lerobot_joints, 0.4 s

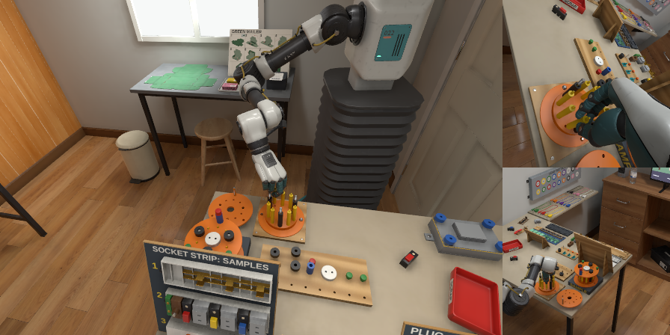R joints -8 60 113 70 -57 -19, 407 -376 99, 0 0 -100, 81 58 0, 2, tips 15 37 124, 24 54 125, 6 54 125, -10 43 56, -22 42 51. Torso joints 387. Base. Camera 978 -398 685, -76 -6 -65, -5 100 -4
{"j1.pos": -8.4, "j2.pos": 59.9, "j3.pos": 113.1, "j4.pos": 70.0, "j5.pos": -57.4, "j6.pos": -19.0, "grip.pos": 2, "thumb_x.pos": 14.9, "thumb_y.pos": 36.7, "thumb_z.pos": 124.2, "index_x.pos": 24.4, "index_y.pos": 53.9, "index_z.pos": 125.3, "middle_x.pos": 5.6, "middle_y.pos": 54.3, "middle_z.pos": 125.3, "ring_x.pos": -10.3, "ring_y.pos": 43.0, "ring_z.pos": 55.8, "little_x.pos": -22.2, "little_y.pos": 41.5, "little_z.pos": 50.5, "t1.pos": 387.0, "forward.pos": 0.0, "left.pos": 0.0, "turn_left.pos": 0.0}

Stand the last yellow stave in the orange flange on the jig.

{"j1.pos": -7.4, "j2.pos": 57.7, "j3.pos": 112.5, "j4.pos": 68.7, "j5.pos": -58.9, "j6.pos": -19.7, "grip.pos": 0, "thumb_x.pos": 16.1, "thumb_y.pos": 45.0, "thumb_z.pos": 121.2, "index_x.pos": 22.9, "index_y.pos": 49.8, "index_z.pos": 123.9, "middle_x.pos": 5.5, "middle_y.pos": 50.6, "middle_z.pos": 123.5, "ring_x.pos": -10.5, "ring_y.pos": 42.9, "ring_z.pos": 56.0, "little_x.pos": -21.9, "little_y.pos": 41.5, "little_z.pos": 50.5, "t1.pos": 386.9, "forward.pos": 0.0, "left.pos": 0.1, "turn_left.pos": 0.0}
